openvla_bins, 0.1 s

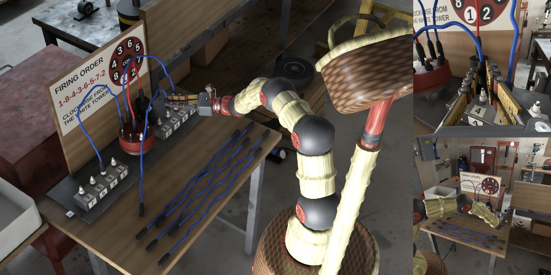R -145 -143 1999, -98 -7 18, 18 -70 70, 16. Base. Camera 1440, 0 -71 -70

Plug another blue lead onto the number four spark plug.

128 129 129 128 128 128 1 128 128 128
